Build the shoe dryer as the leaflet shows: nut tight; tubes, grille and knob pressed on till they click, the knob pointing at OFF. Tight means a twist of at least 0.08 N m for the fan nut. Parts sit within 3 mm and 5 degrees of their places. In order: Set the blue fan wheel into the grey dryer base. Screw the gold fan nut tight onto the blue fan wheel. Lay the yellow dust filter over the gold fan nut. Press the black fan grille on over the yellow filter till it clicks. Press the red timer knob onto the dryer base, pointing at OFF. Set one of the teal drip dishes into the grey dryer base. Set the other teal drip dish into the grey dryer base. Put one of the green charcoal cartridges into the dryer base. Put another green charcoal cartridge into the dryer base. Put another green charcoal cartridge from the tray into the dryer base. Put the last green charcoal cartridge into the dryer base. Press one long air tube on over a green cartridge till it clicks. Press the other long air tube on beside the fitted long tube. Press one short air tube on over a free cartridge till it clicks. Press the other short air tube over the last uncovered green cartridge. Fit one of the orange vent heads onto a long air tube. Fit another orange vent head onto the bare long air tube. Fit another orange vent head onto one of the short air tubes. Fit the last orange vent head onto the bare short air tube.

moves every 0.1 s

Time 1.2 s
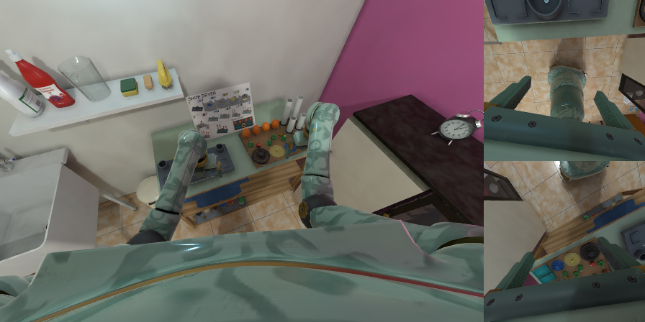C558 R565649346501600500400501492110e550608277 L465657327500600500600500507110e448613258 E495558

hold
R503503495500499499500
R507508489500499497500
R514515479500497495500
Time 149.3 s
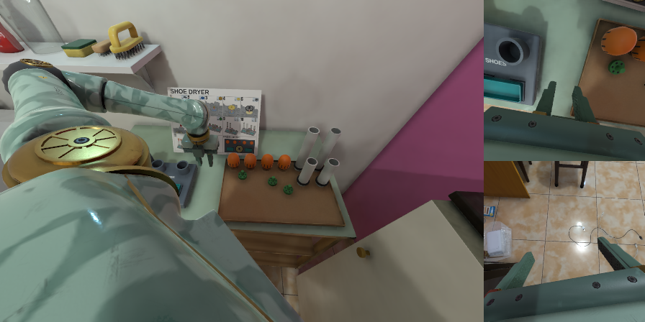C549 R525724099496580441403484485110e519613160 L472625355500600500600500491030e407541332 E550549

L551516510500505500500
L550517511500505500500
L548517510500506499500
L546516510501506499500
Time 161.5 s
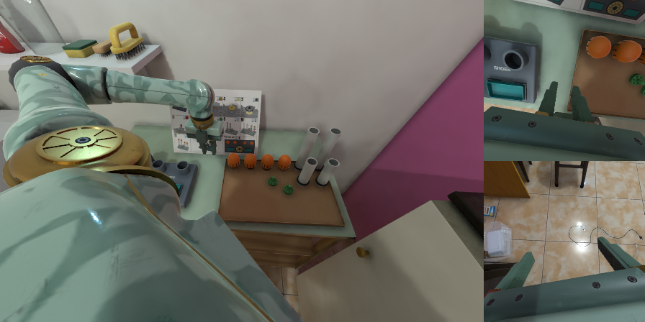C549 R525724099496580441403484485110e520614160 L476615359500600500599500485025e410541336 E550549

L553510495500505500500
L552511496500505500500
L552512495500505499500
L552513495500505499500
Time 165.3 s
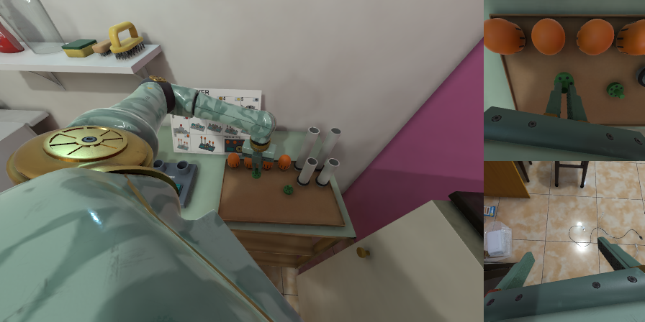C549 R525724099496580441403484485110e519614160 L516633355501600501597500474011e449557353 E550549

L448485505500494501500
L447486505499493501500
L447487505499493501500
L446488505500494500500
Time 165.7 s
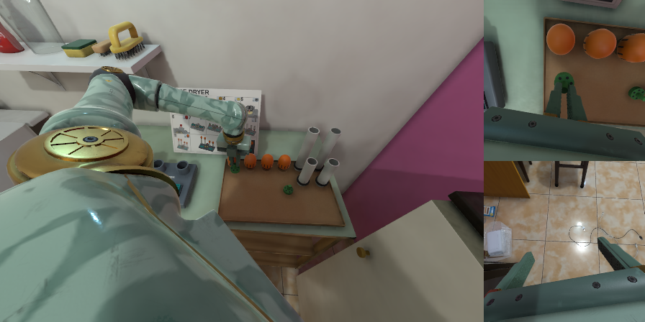C549 R525724099496580441403484485110e519614160 L494627358500600500599500483011e429550348 E550549

L446489505500494500500
L447490505500493501500
L447491506500493501500
L447492505500494501500
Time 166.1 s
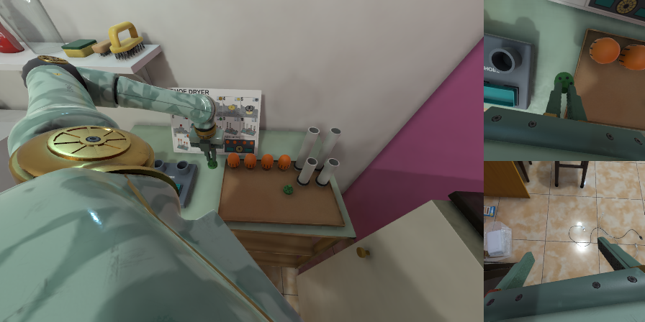C549 R525724099496580441403484485110e519614160 L471623360500600501600500493011e411541336 E550549

L447492505500494500500e469484467
L447494505500493500500
L446495506500493500500
L446497505500494501500
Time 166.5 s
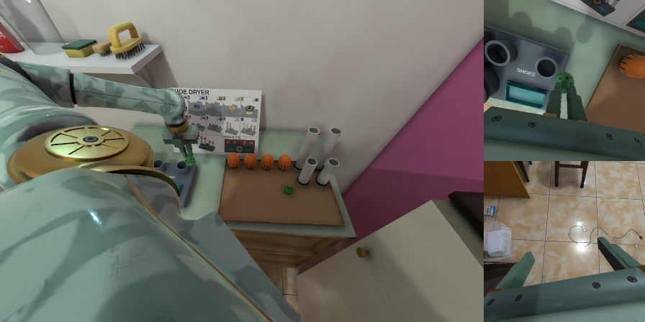C549 R525724099496580441403484485110e520614160 L449621362500600501600500502011e399535323 E550549

L446497506500494501500e483492471
L446498506500493501500e485495472
L447500506500493500500e488497476
L450503505500494500500e491498481
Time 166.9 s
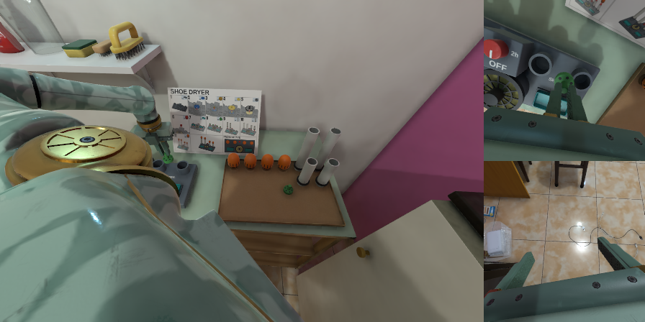C549 R525724099496580441403484485110e520614161 L426621365500600500599500511011e393532311 E550549

L454506504500495501500e494500486
L467510503501496501500e497503493
L482512502e499505499
L493508501
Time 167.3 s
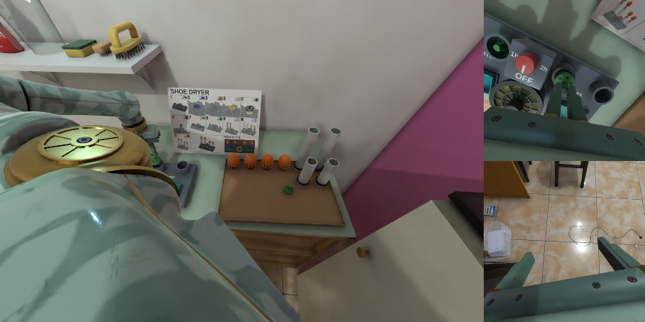C549 R525724099496580441403484485110e520614160 L415624366500600501599500516011e391533307 E550549

hold
L501500500500499500500
L501499500
hold
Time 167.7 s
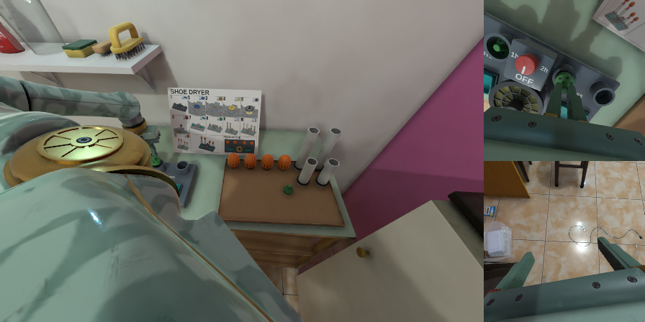C549 R525724099496580441403484485110e520614160 L414625366500600501599500516011e391533308 E550549

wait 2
L500500500
L500501500
L500502499500500499500
L500503499
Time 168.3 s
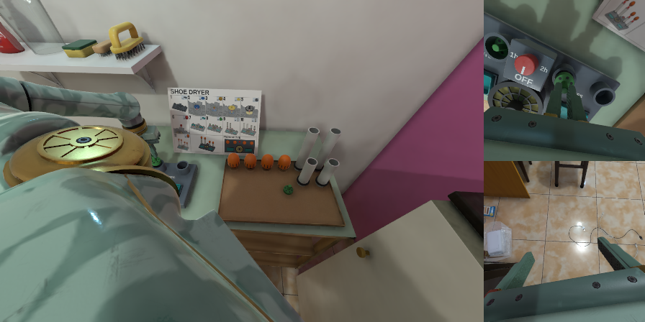C549 R525724099496580441403484485110e520614160 L414626365500600501599499516011e391533308 E550549

L500505500
L500506500
L500505500
L501505500
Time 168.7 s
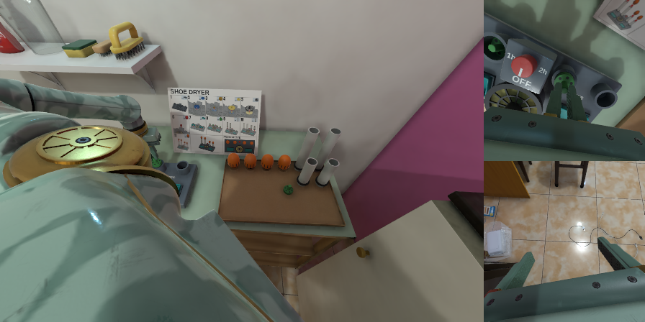C549 R525724099496580441403484485110e520614160 L414628366500600501599499517011e392534308 E550549

L501505500
L500505500
L500505500
L500505500
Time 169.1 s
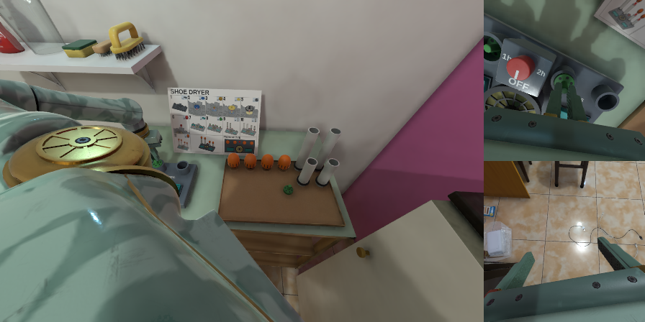C549 R525724099496580441403484485110e520614160 L415631366501600501599499516011e392535310 E550549

L500505500
L500505500
L500505500
L500505500
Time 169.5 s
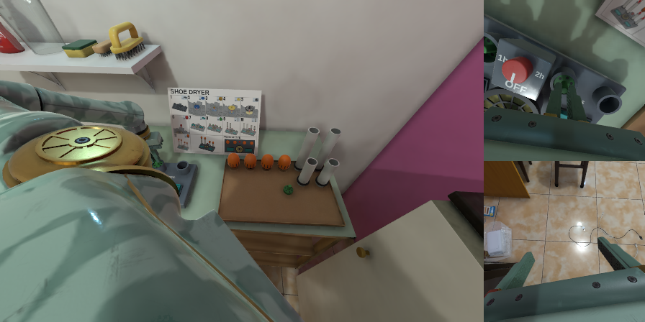C549 R525724099496580441403484485110e520614160 L414633366500600501599499516011e392536311 E550549

L500505499
L500505499
L500505500
L500505500e501505503
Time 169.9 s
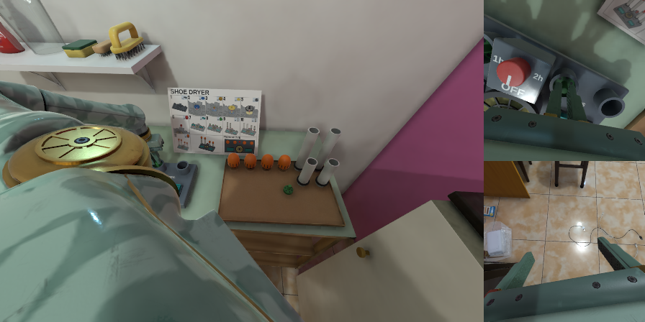C549 R525724099496580441403484485110e520614160 L414635366500600501599499517011e393536312 E550549

L500506500e500505501
L500505500
L500505500
L500505500
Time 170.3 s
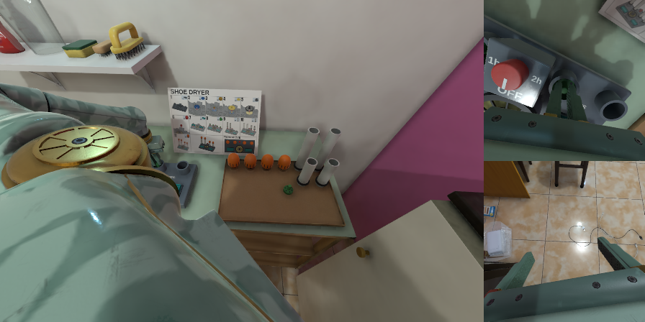C549 R525724100496580441403484485110e520614161 L414637366500600501599499516011e393538313 E550549

L500506500
L500500501
L500500500
hold
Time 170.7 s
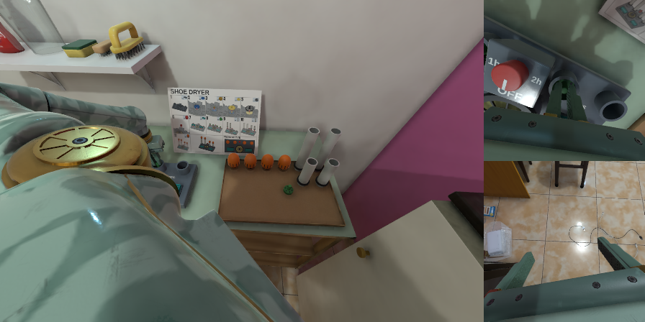C549 R525724099496580441403484485110e520614160 L414637366500600501599499516011e393537312 E550549

hold
hold
hold
L500500500500500500510
L500500500500500500504
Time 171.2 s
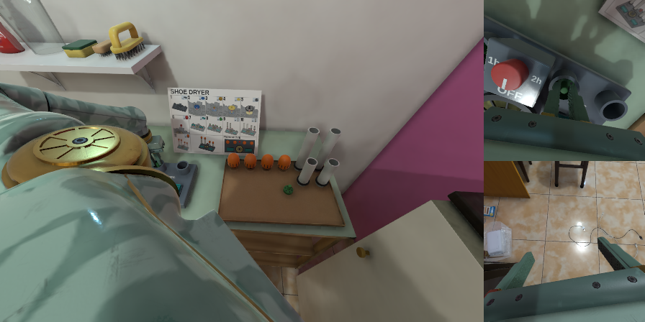C549 R525724099496580441403484485110e520614161 L414637366500600501599499516015e393537312 E550549

L500500500500500500497
L501494500500500500493
L504486499500501500503
L518485496499503500500
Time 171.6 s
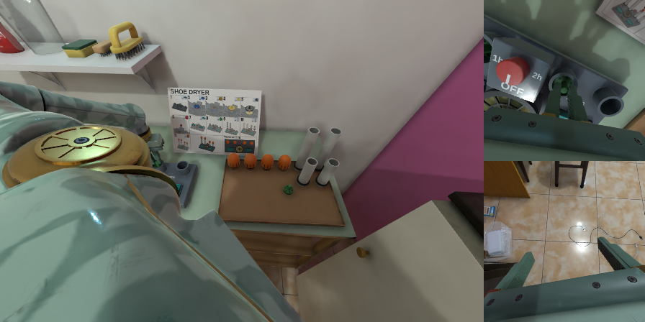C549 R525724099496580441403484485110e520614160 L416634365500600501599499516016e393536311 E550549

L536488494500504500504
L548492492500506500500e506499512
L553494491500506500500e509503517
L554495491499506500500e510505519
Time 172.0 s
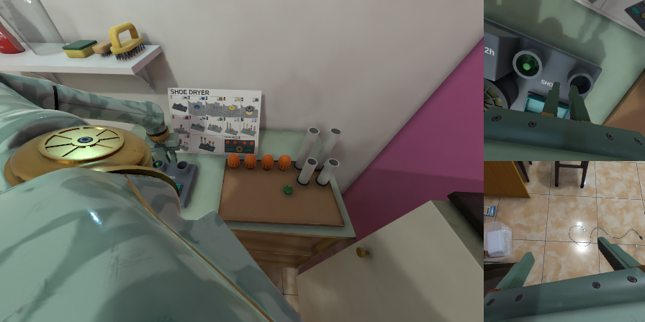C549 R525724099496580441403484485110e520614160 L436631362500600501600500508017e395535316 E550549

L553495491499507500503
L554495491500507499500
L554496491500506499500
L554498491500506500500
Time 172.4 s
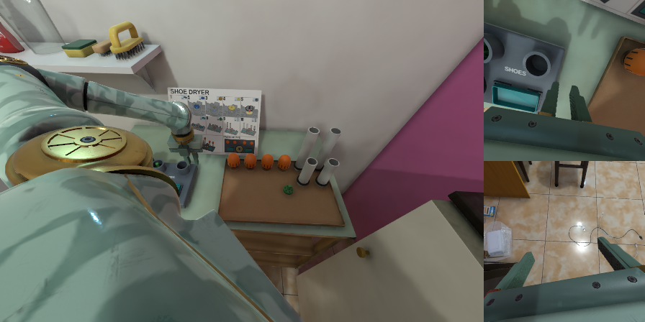C549 R525724099496580441403484485110e519614161 L458628358500600500600500498020e402538326 E550549

L553499491499507500503
L553499491500507500500
L553499491500507500500
L553501491500507500500
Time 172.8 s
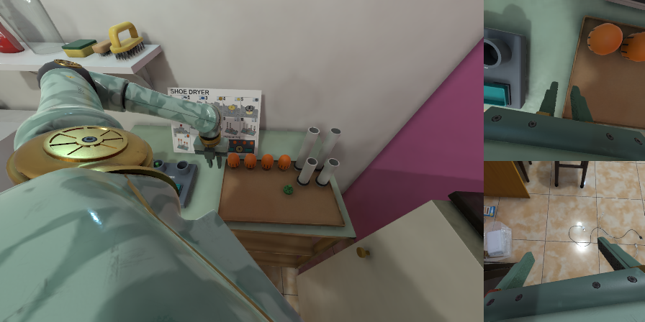C549 R525724099496580441403484485110e519614161 L480628355500600500599500488023e414544339 E550549

L554502491500506499503
L554503491500506499500e544515525
L554503491500507500500e547512523
L553504492500507500500e549511520
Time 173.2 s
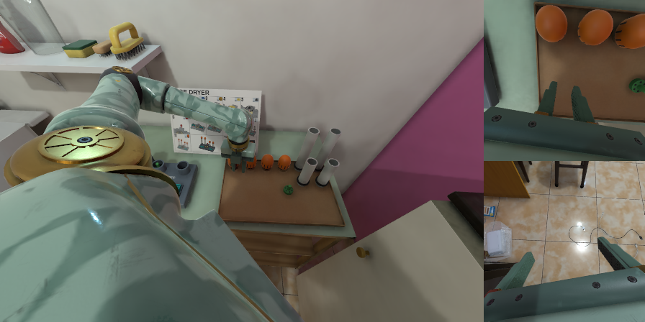C549 R525724099496580441403484485110e520614160 L503630351500600500598500479026e432551349 E550549

L553505491500506499503
L552506491500506499500
L553506491500506500500
L553507491500507500500
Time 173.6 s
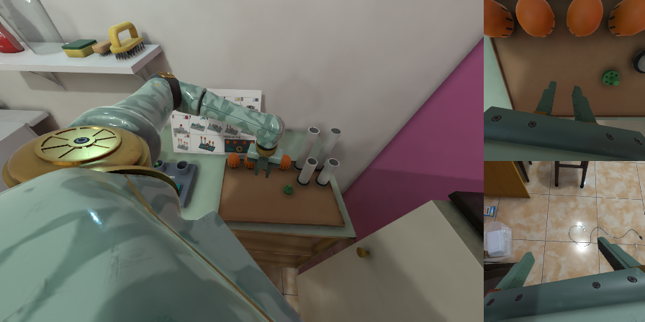C549 R525724099496580441403484485110e519614161 L525632347499600499595500470029e454555354 E550549

L553508491500507499500
L550508492500506499500
L547507492500506499503
L538505494500505499500
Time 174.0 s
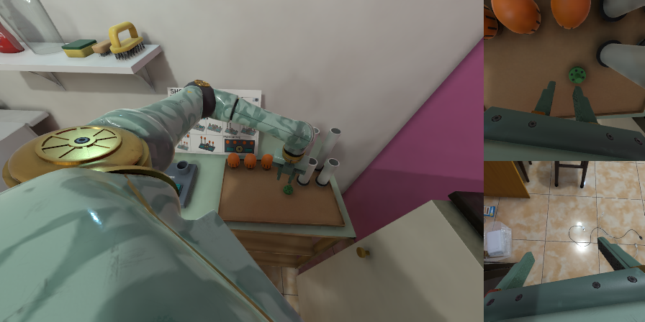C549 R525724099496580441403484485110e519614160 L546636343500600499592500462032e475560353 E550549

L526504496
L513502498501501500500
hold
L501500500
